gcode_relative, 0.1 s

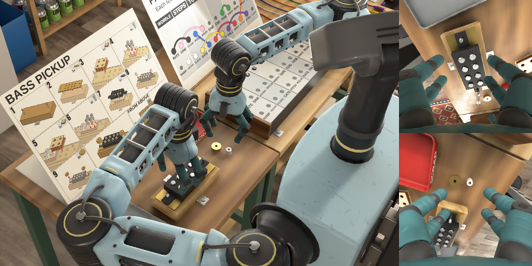R 386 -156 93, -1 1 -100, -93 -36 0, 51, tips 18 -34 131, 19 34 131, -19 34 131, -19 -34 131. L 390 20 95, -1 -1 -100, 95 -30 -1, 62, tips 19 39 131, 19 -39 131, -19 -38 131, -19 39 131. Base. Camera -73 584 1016, 40 -55 -73, -80 -60 1

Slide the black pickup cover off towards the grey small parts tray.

T1 G91 G1 X1.4 Y1.2 Z-0.7 A0.1 B-0.3 C-2.0 S51.3
T2 G91 G1 X1.6 Y-3.1 Z-7.8 A0.2 B-0.4 C1.4 S62.4
